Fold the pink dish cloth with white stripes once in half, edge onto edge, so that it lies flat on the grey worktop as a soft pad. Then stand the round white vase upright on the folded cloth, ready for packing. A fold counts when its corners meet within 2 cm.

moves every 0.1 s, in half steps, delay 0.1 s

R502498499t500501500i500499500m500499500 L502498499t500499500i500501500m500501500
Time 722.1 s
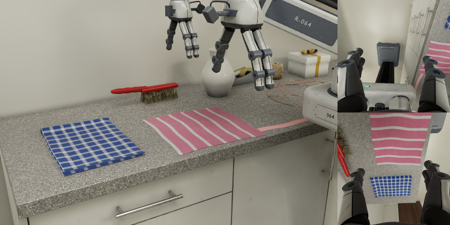C520 R504554546500600501547501412126t500425646i512574647m488574647e526504538 L530546435500600500453500589126t500575645i512426647m488426647e553496433

R500500500500508500500t500509500i500491500m500491500 L501502504500498503500t500491500i500509500m500509500
R497506503500522500500t500512500i500488500m500488500 L497510513501498504500t500488500i500512500m500512500
R494514505500540500500t500511500i500489500m500489500 L495514519501496504500t500489500i500511500m500511500
R489520506500556500500t500508499i500490499m500490499 L495516522501494507500t500491500i500511500m500511500
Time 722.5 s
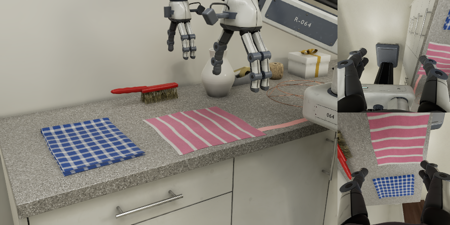C520 R504555546500600501540500408116t500433646i512566647m488566647e526504538 L529547436498600500453499588117t500568646i512434647m488434647e553497434

R486522509500564500500t500507500i500489500m500489500 L491520528501494507500t500493500i500511500m500511500
R486522509500566500500t500506500i500489500m500489500 L489526534501494504500t500494500i500511500m500511500
R485522507500568500500t500506500i500488500m500488500 L486530537503492503500t500494500i500511500m500511500
R487522506501568502500t500507500i500489500m500489500 L486530540503492503500t500494500i500511500m500511500
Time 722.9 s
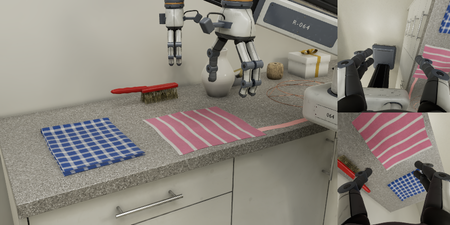C520 R500561548500600500489500401091t500443646i512552647m488552647e523509540 L526553443494600501448496585092t500557646i512448647m488448647e553501439

R488524507501566502500t500508500i500489500m500489500 L486530540501492502500t500493500i500511500m500511500
R488524507500566500500t500508500i500488500m500488500 L486532540501492502500t500492500i500511500m500511500
R486522509500566500500t500508500i500488500m500488500 L487530539501490502500t500491500i500512500m500512500
R486522509500566500500t500509500i500488500m500488500 L487530538500492500500t500491500i500512500m500512500
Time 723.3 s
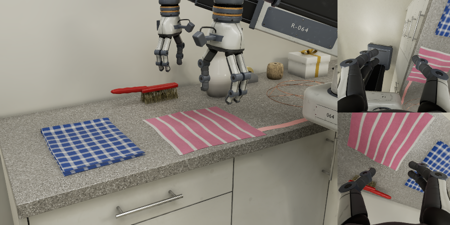C520 R496567550500600500442501419069t500452646i512538647m488538647e520513541 L522560452493600501443495582071t500549646i512461647m488461647e551507446

R486522509500568500500t500509500i500488500m500488500 L486530540500492500500t500491500i500512500m500512500
R485524507501568502500t500509500i500488500m500488500 L486532540503492500500t500491500i500513500m500513500
R487524506501566502500t500512500i500494500m500494500 L487532538503492500500t500489500i500506500m500506500
R487522506500566500500t500512500i500495500m500495500 L486530540501492502500t500488500i500506500m500506500
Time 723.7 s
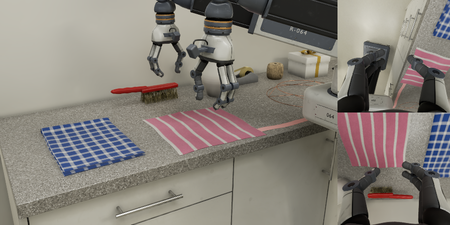C520 R493573552500600501410500457045t500462646i512525647m488525647e516518543 L519568461493600501438495578046t500538646i512475647m488475647e547513454

R486522509498566501500t500512500 L486530540501490502500t500487500
R486522509500566500500t500502499i500496499m500496499 L485530538503490500500t500497499i500504499m500504499
R487522506500568500500t500508498i500492498m500492498 L487530539502492499500t500491497i500508498m500508498
R487522506501568502500t500503499i500498499m500498499 L487530538500492500500t500497499i500502499m500502499
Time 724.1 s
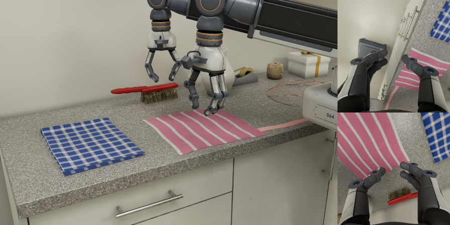C520 R489578554501600500400501506031t500473646i512521647m488521647e513522545 L515575470493600502432494573031t500527646i512479647m488479647e544519461

R488522507501566502500t500509498i500496499m500496499 L486532540501492502500t500491498i500505499m500505499
R488522507500566500500t500502501i500504501m500504501 L486530540503492500500t500499501i500497501m500497501
R485524507500566500500t500501500i500501500m500501500 L485530538502492499500t500499500i500499500m500499500
R485522507500566500500t500499501i500504501m500504501 L486530540500492500500t500502501i500496501m500496501
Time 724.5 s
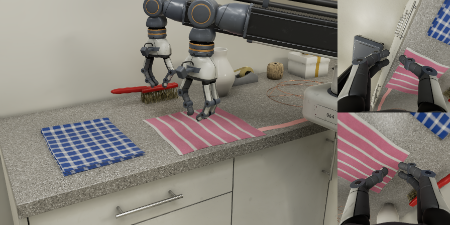C520 R486584556500600500416500554022t500479645i512518646m488518646e510527546 L512583479494600502428494569022t500521644i512482646m488482646e540525469

R488522507500568500500 L487530539501492502500t500501501
R488522507500568500500 L487530539501490502500
R488522507500566500500i500501500m500501500 L486528537503492500500
R486522509501566502500 L486528534503492500500
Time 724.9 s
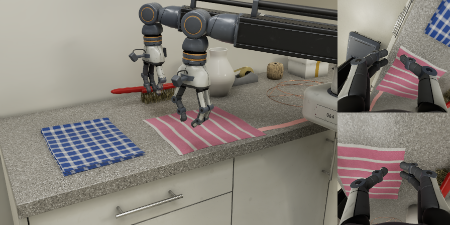C520 R482590558500600500452500588026t500478645i512521646m488521646e506532548 L508590488493600502423494564026t500522645i512479647m488479647e536531476

R485524507501568502500 L490526532500492500500
R487522506500568500500 L490524532500494500500
R488520507500562500500 L491520528501494502500
R489518506500556500500 L494514521
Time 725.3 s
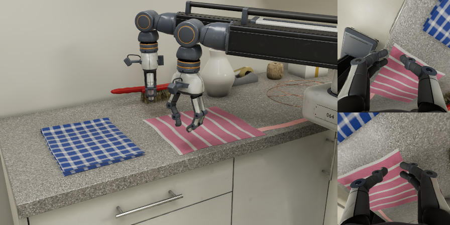C520 R479596559500600500501500600026t500478645i512521646m488521646e503537550 L505596495494600502420494560026t500522646i512479647m488479647e533537483

R491514505500548500500 L495512517500496500500
R494510502500536500500 L494512515502496499500
R498506501500522500500 L496508511
hold
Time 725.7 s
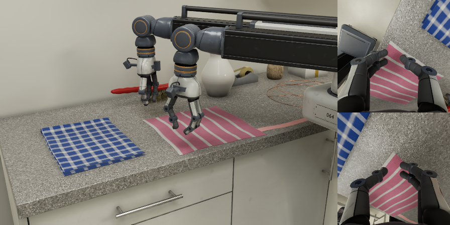C520 R477599561500600500532500595026t500478645i512521646m488521646e500540551 L504599499494600503418493557026t500522646i512479647m488479647e531540487

hold
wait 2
L503496497
R504492499 L503494497
L503494497
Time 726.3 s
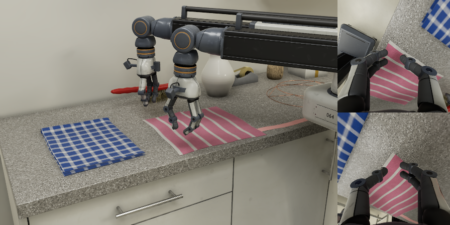C520 R477599561500600500534500594026t500478645i512521646m488521646e500540551 L504599500494600503418493557026t500522646i512479647m488479647e531540487

L504494499
hold
hold
R502514499501498502500 L501514502
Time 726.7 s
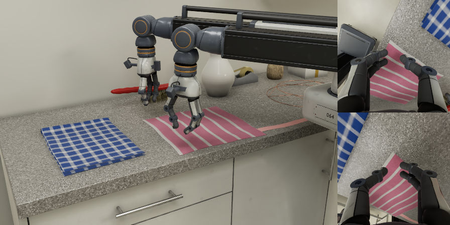C520 R477599561500600500534500594026t500478645i512521646m488521646e501540551 L504599499494600503418493557026t500522646i512479647m488479647e531540487

R503532500501494502500 L499534506499500498500
R503548500500492500500 L499548508497500497500
R503552500500492500500 L500552510497500497500
R504544499 L502544506
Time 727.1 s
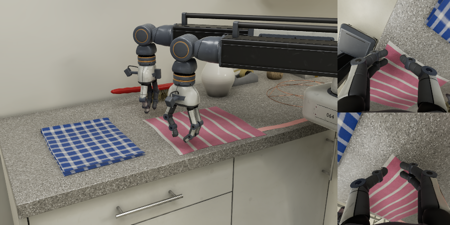C520 R477608561500600500530500595026t500478645i512521646m488521646e501546551 L503607501496600502418495557026t500522646i512479647m488479647e530546489

R504528499 L501532502
R504518499 L503520500
R502510499 L503510500500500500500
hold
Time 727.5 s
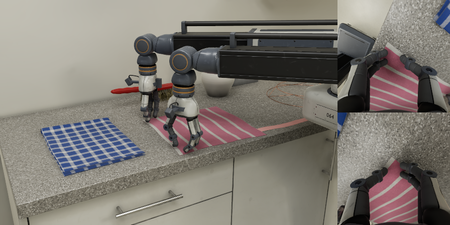C520 R477614561500600500529500596026t500478645i512521646m488521646e501552551 L503614502496600501418496557026t500522646i512479647m488479647e529552490

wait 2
R503498500 L502498499
R503500500 L502502499
R502502499 L502504499
R502504499 L502504499
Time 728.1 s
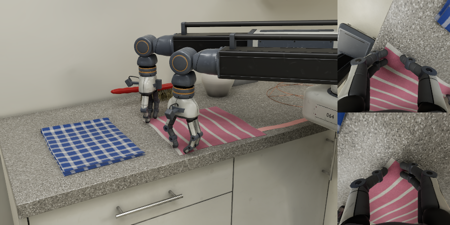C520 R477615561500600500529500596026t500478645i512521646m488521646e501553551 L503615502496600501418496557026t500522646i512479647m488479646e529553490

R502504499 L502504499
R502504499m500500501
hold
Rt500499501
L502504499m500498501
Li500498501
R502504496t500505500i500496500m500496500 L500504500t500495500i500504501m500503501
R503504495 L501504502
R503504495t500505500i500496500m500496500 Lt500495500i500505500m500504500
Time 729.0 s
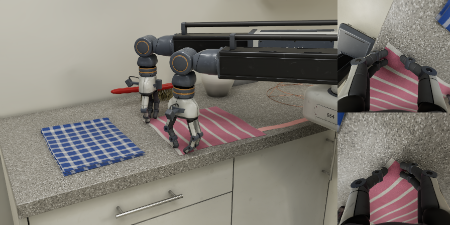C520 R477615561500600500529500596024t500479645i512521646m488520646e501553551 L504615502496600501418496557024t500522646i512480646m488480646e529553490

Rt500505500i500496500m500496500 L501504502t500495500i500505500m500504500
Rt500504500i500496500 Lt500495500i500505500m500504500
Rt500504500i500496500m500497501 Lt500495500i500504500m500504501
Rt500504500i500495500m500497501 Lt500495500i500504501m500503501
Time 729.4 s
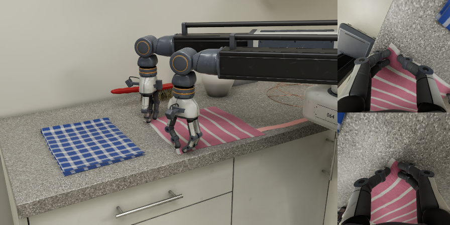C520 R477615560500600500529500596013t500485645i512516646m488515646e501553551 L504615502496600501418496557012t500515646i512487646m488485646e529554490

Rt500504500m500497500 Lt500494500i500504501m500504501
Rt500504500i500495500m500496500 Li500505500m500504500
Rt500504500i500495500m500496500 Lt500494499i500505500m500504500
Rt500504500i500495500 Lt500493499i500505500m500505500
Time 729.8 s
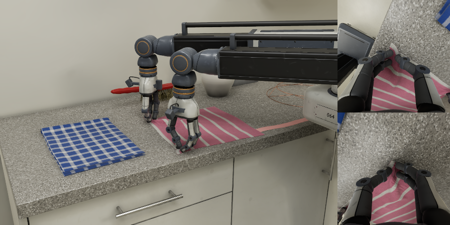C520 R477615560500600500529500596006t500488645i512511646m488512646e501553551 L504615502496600501418496557003t500511646i512492647m488490646e529553490

Rt500499500i500495500m500497501 Lt500499499i500505500
Ri500495500m500496501 Li500505500m500504500
Ri500495500 Lm500504500
Ri500495500m500496500 Lt500499500i500503500m500504501
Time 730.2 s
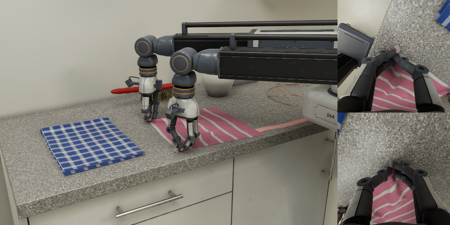C520 R477615560500600500529500596001t500489645i512506647m488507646e501553551 L503615502496600501418496557000t500509646i512497647m488495646e529554490

Ri500495500m500496500 Lt500499500m500504501
Rm500496500 Lt500496498i500503499m500501499
Rt500501500i500499499m500501500 Lt500492497i500505498m500502498
Rt500505498i500496498m500498499 Lm500502498
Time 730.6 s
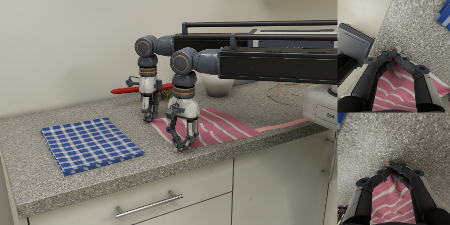C520 R478615560500600500529500596000t500488645i512501647m488503646e501553551 L504615502496600501418496557000t500510646i512499647m488499647e529553490

Rt500506498i500496498m500498499 Li500504498
hold
hold
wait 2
R500486497494494502500 L496486498502496506500
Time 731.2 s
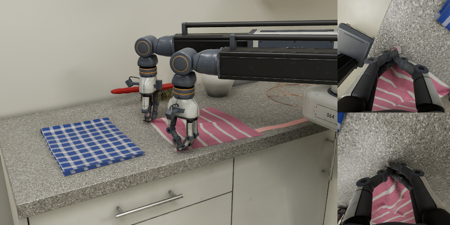C520 R477615560500600500529500596000t500489645i512501647m488501645e501553551 L503615502496600501418496557000t500507645i512502646m488499646e529554490

R499470496485486507500 L492466499506494513500
R497446493476480512500i500495498 L490440498508498522500
R492430491471476515500 L489424496508502529500
R488422492468472518500 L487420493508512532500
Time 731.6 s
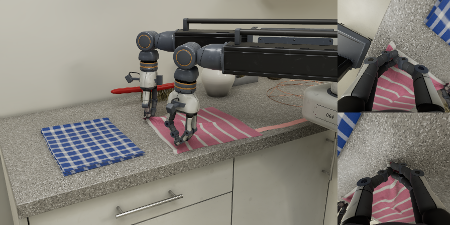C520 R477609559496599489519511597000t500490645i512502647m488501645e503549555 L501609502486599505418486555000t500507645i512501646m488499646e533548488

R485422491470470520500 L484422490505522535500t500497499i500498500m500500499
R482424491471470521500t500504499 L483426488502526534500
R481424490472470523500 L484430487501526533500m500501500
R481430492476472522500 L486438489498524530500t500496499i500501499m500502500
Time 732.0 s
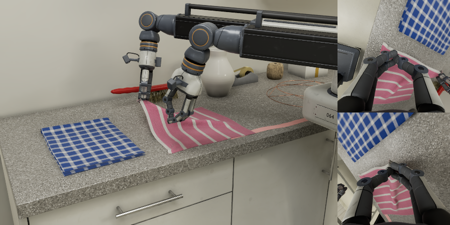C520 R473593557487593466495534594000t500490645i512501647m488501645e504538566 L497592501464592512432465565000t500506645i512499646m488498645e542538483

R484442493480476519500i500495498m500498500 L487446490497522528500t500498499i500500499m500501500
R488456494484482515500m500498499 L488458492498518523500t500499500i500499500
R491468495489488512500t500504498 L492470493497512515500
R496482495493494508500i500500499m500499499 L497484497498506507500t500499499
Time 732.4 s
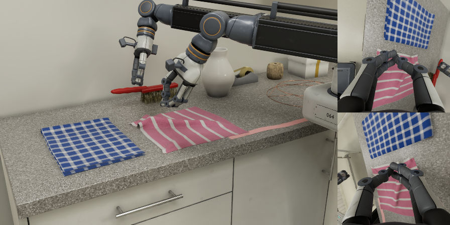C520 R469580555482584449473545585000t500491645i512499646m488501646e502532573 L493580499448584518452454575000t500506645i512498646m488497646e548533477

L502494499500502503500t500499499
Rt500503499 Lt500500499
Rt500503499 Lt500499499
Rt500501500i500501499m500501500
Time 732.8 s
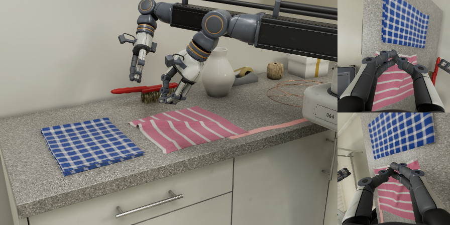C520 R468578554480582446469547583000t500492644i512501646m488501646e502532574 L493578499446582519456453576000t500506645i512498646m488497646e549532477

Rm500501500
Rm500499500
Rm500499500
Ri500499500
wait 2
R523506497507504492500t500499500i500501500m500501500
R546516493515510483500t500494501i500508501m500508501
R571526489524516475500t500488501i500512500m500512500
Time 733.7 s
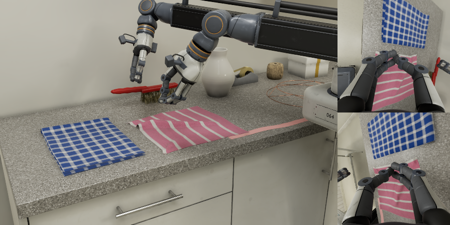C520 R470579555482583448471546584000t500492644i512502646m488502646e503532573 L493579499446582519456453576000t500506644i512498646m488497646e549532477

R588534488529520469500t500487501i500517501m500517501
R597540486532522466500 L502498499
R598542488534522465500m500509500
R595540487532522464500i500504500
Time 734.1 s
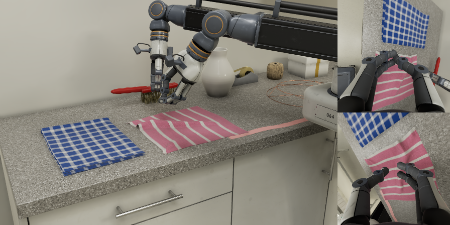C520 R487587553495594468493532594020t500480646i512517647m488517647e513533561 L493579499446582519456453576000t500506644i512498646m488497646e549532477

R595540487532522464500
R595542487532522464500
R594542488532522466500
R586542489526518471500
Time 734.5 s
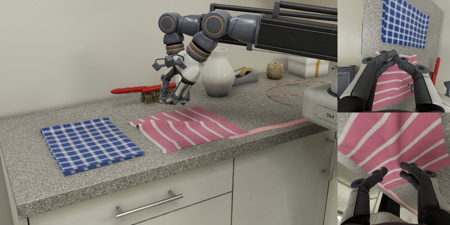C520 R509597551517598490515507599026t500478646i512521647m488521646e522540547 L492579499446582519456453576000t500506644i512498646m488497646e549532477

R578540488518512481500
R565540491510506490500
R552540494
R533534496
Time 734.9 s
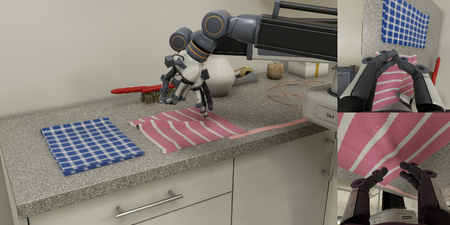C520 R526607549531595502525490596026t500478646i512521647m488521646e531549539 L492579499446582519456453576000t500506644i512498646m488497646e549532477

R519524498500500500500
R509516498
R504510499
hold
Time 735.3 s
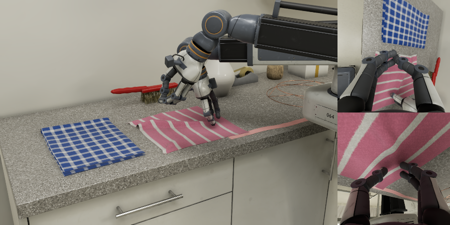C520 R531613549532595502525490596026t500478646i512521647m488521646e535554538 L492579499446582519456453576000t500506644i512498646m488497646e549532477

hold
R502498499
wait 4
R503498497
R503500497
hold
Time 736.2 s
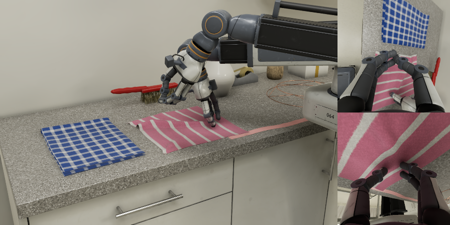C520 R531614549532595502525490596026t500478646i512521647m488521646e535555538 L492579499446582519456453576000t500506644i512498646m488497646e549532477

R507500499
R514500501
R524498504
R532496505t500499500
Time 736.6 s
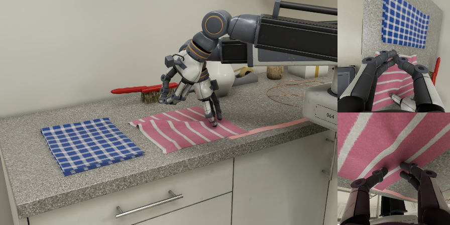C520 R532615549532595502525490596025t500479645i512521647m488521646e536555538 L492579499446582519456453576000t500506644i512498646m488497646e549532477

R537494504
R539494504
R542496504
R542498504
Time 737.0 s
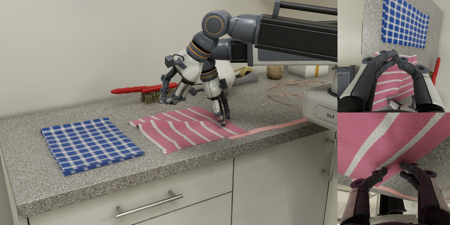C520 R540614550532595502525490596026t500478645i512521647m488521646e543555539 L492579499446582519456453576000t500506644i512498646m488497646e549532477

R537498504
R528500503
R518500501
R508498501
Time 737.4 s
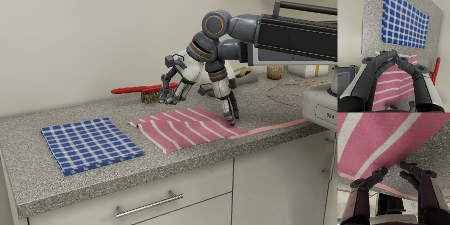C520 R547615551532595502525490596026t500478645i512521647m488521646e550555539 L492579499446582519456453576000t500506644i512498646m488497646e549532477

hold
hold
hold
R493488498
R482480494
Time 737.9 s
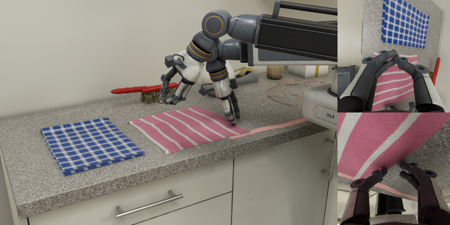C520 R548614551532595502525490596026t500478645i512521647m488521646e551555539 L492579499446582519456453576000t500506644i512498646m488497646e549532477

R465482492502502499500
R451488491
R444496488500500500500
R448502490
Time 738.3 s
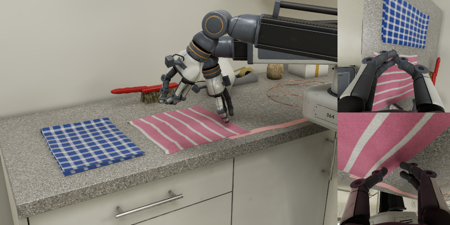C520 R540611550533594502525489596026t500478645i512521647m488521646e544553539 L493579499446582519456453576000t500506644i512498646m488497646e549532477

R464508493
R481512495
R492510496
R495506497
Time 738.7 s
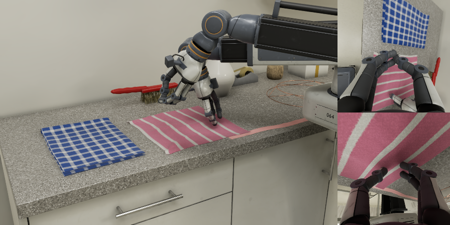C520 R531613548533595502525489596026t500478645i512521647m488521646e536554538 L492579499446582519456453576000t500506644i512498646m488497646e549532477

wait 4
R502500499
hold
R504502499
Rt500499501
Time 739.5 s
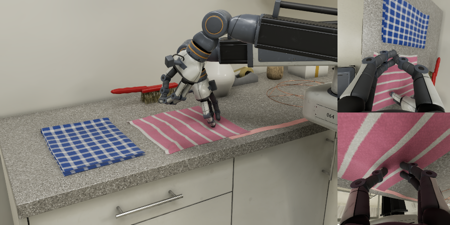C520 R531615548532595502525490596025t500479645i512521647m488521646e535555538 L493579499446582519456453576000t500506644i512498646m488497646e549532477

R503504500
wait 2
R508504501
R514504501t500498501
R520502502
